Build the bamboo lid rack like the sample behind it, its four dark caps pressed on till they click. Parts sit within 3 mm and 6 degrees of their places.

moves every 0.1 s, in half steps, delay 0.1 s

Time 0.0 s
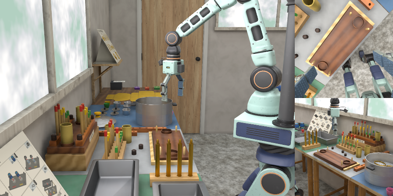C512 R533575597500600501556499583138e603459569

hold
B501499502
B503495508
B505490516
B508485524
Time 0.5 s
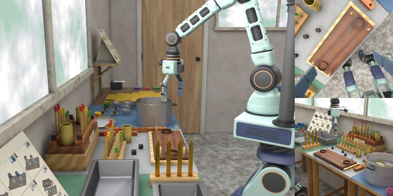C512 R533575597500600501555499584138e603459570

B511480531
B514476537
B516473543
B518470549
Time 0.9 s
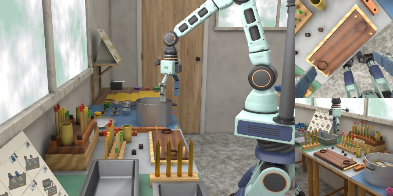C512 R529575597500600501545499589138e602459579

B519467552
B520465555
B521465556
B521465558
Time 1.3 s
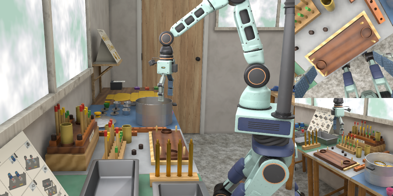C512 R524575597500600501532499595138e599459588

B521465557
B521465556
B520467553
B518470549
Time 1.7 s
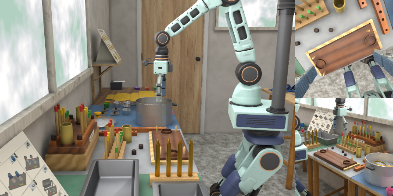C512 R519575595500600501515499599138e594459600

B516473544
B514476538
B511479532
B508484525
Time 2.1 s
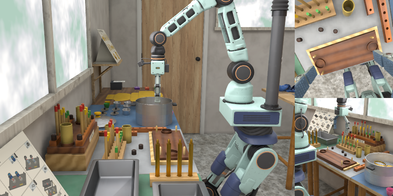C512 R515575594500600501502499600138e589459608

B506489518
B504494510
hold
hold
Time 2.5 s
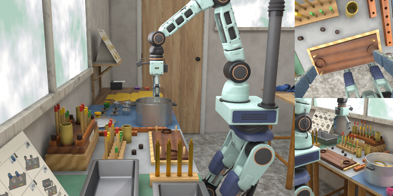C512 R513575593500600501497499600138e586459612

hold
hold
hold
R500502502
R499508508502500498500
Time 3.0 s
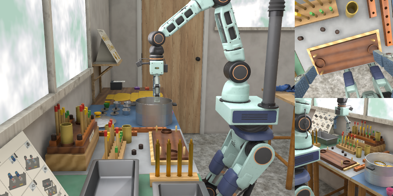C512 R513575593500600501498499600138e586459612

R495516517505500497500
R491522527505498495500e473510516
R490530537505498495500e465512527
R489536543505498495500e460516534
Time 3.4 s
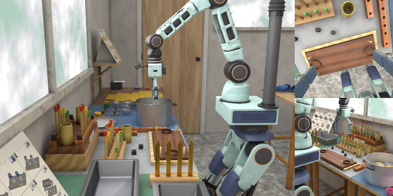C512 R512580599503600504497496600138e580461615

R486538544505498495500e457518539
R484540548505498495500e455522547
R481540550e458526556
R479536549500498498500e467528565
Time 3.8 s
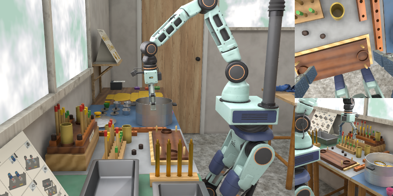C512 R509588608507600507495493600138e573464622

R478530547498500502500e474530571
R476526545495500503500e482530572
R477522541493500505500e488528569
R476516534493502505500e495526566
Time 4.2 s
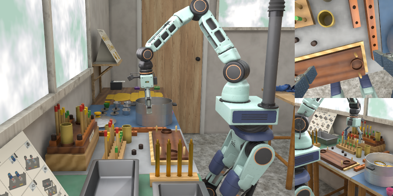C512 R504594618506600505495496600138e566471637

R477510531495502507500e501524557
R481504527497502508500e504520547
R486502520497502506500e505514533
R492502511e503508519
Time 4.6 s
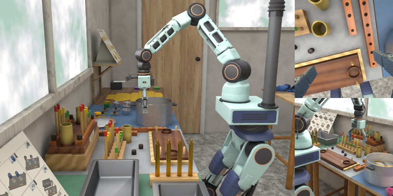C512 R499596624501600501497499600138e566476649

R497502504
hold
R500498500
hold
R500500502500500500460
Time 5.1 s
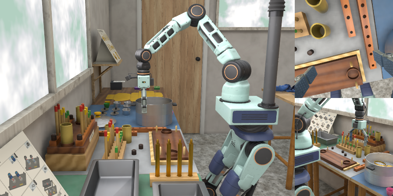C512 R498596625500600500497500600138e566477652

R490504521500500500460
R478510547500500500460
R469522564500502502460
R466536569500502502460
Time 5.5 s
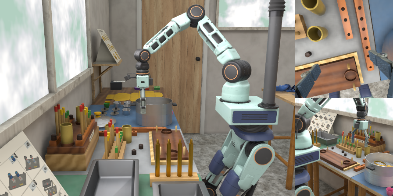C512 R495597632500600500497500600109e565480655

R468544570500500500460e479546541
R468548568500500500460
R475558555500500502470
R481568537
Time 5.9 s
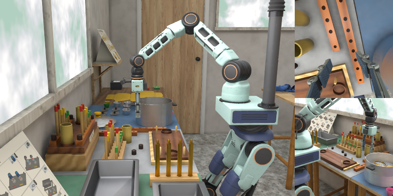C512 R489606645500600500498500600058e561488662

R491552519
R497522506
hold
hold
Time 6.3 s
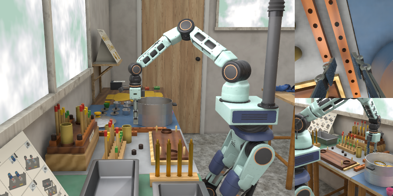C512 R487616651500600499497501600043e557495665

R500518500
R502538502
R502546502
R502542500502502498500
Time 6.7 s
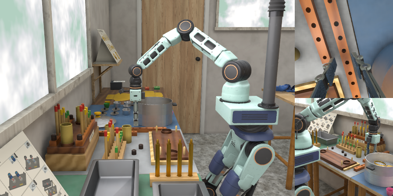C512 R487621651500600500497500600043e555498665

R500524500
R500508500500500500500
hold
R500500500500500500475
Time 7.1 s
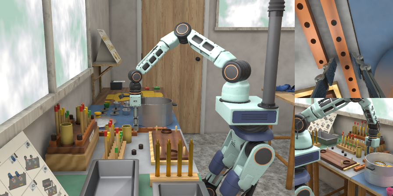C512 R487626651500600500498500600043e553500665

hold
hold
hold
hold
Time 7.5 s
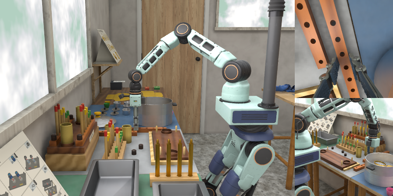C512 R487626651500600500498500600028e553500665

hold
hold
hold
R500458500e518480503
R502418498e535458500
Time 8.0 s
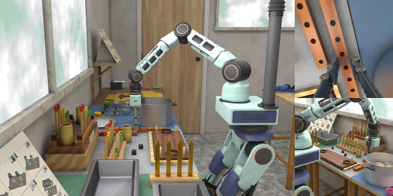C512 R487626651500600500498500600027e553500665

R507396493e542444491
R513402486500498500500e541444485
R520430477500486500500
R527458470500472500500
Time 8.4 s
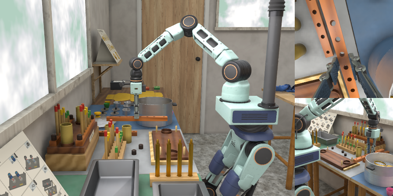C512 R488606649500600501497499600027e561489663

R535480463498466498500
R539490460498464498500
R542498456500464500500
R542498454500464500500
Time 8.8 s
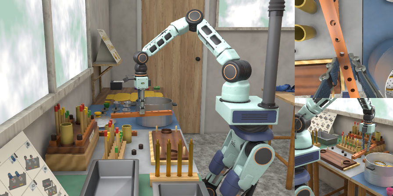C512 R496600642500600500474500597027e567483661

R545498451498464498500e517488497
R545500453498464498500e516490499
R544500455500464500500e513488494
R545500453500464500500
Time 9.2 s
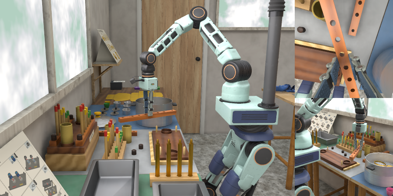C512 R505600631500600500449500586027e571479659

R545498451498464500500
R543500452498464498500
R544500455500464498500
R545500453500464500500
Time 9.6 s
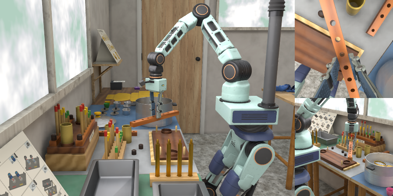C512 R516600620500600500425499566027e574475656

R545498451498464500500
R545498453498464500500e505496497
R544500455500464498500
R544500455500464498500
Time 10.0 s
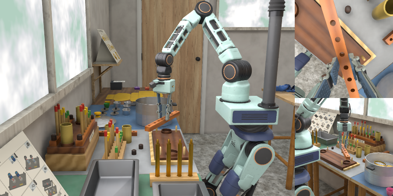C512 R524600610499600500411499546027e575473655

R545498453498464500500
R545500453498464500500
R542502454500464500500
R538508458500466498500
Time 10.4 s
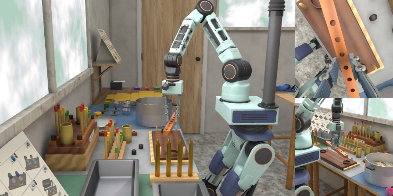C512 R534600600499600500402499520027e575472652

R532528465498472498500e465514490
R525546474498480500500e454520486
R515534484e468514486
R507512493500496500500e489506494
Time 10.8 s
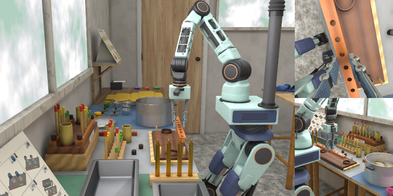C512 R542607592500600500400500497027e567474648

hold
hold
R498504500500502500500
R498510498502502500500
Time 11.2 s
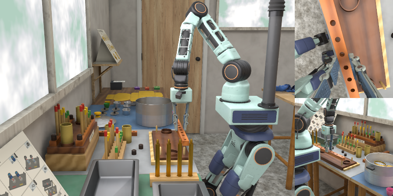C512 R542608591500600500400500496027e567475648

R498520498
R498526500
R500530500
R500530500
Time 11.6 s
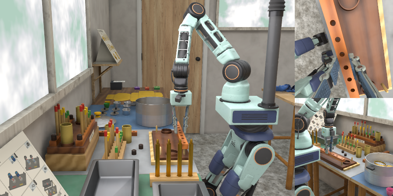C512 R542612591500600501400500497027e563476645

R500530500
R500526500
R500516500
hold
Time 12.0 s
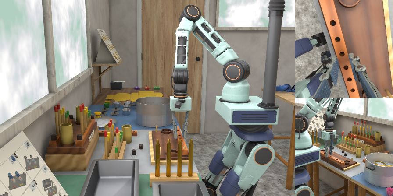C512 R542618591500600501400500497027e557480643

hold
R500502500500500500514
hold
hold
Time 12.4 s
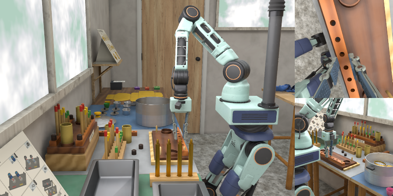C512 R542619591500600501400500497032e556480643

hold
hold
hold
R496456501e538476517
R489418506500502500500e570460528
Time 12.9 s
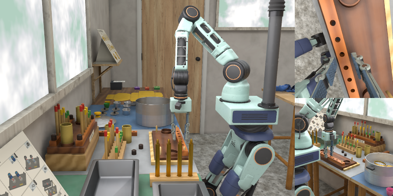C512 R542619591500600501400500497042e556480643

R469432517500516500500e556474528
R443466525500530500503e523496522
R428486532500536500500e499510520
R425490534500536500504
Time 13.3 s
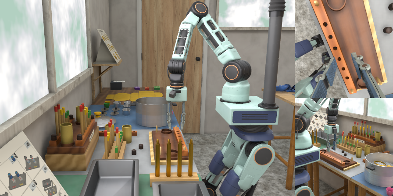C512 R535606594499600501400499509043e567475648

R425492534500536500500
R423492534500536500500
R423492536500536502500
R425492536500536502500
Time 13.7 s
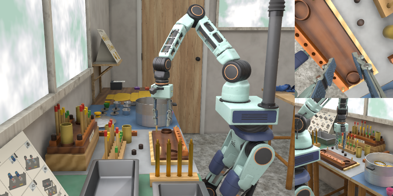C512 R518604602500600501407500535047e564478651

R425492534500536502500e480520509
R423490534502536502503e477522506
R423492534502536500500
R423492534500536500500
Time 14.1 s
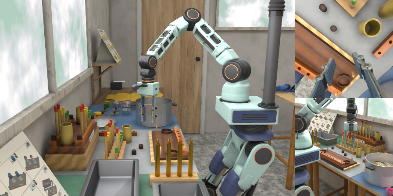C512 R502602610500600500420500559049e560483653

R423492534500536502500
R425490534500536502500
R425490534502534502500
R425492534502534502500
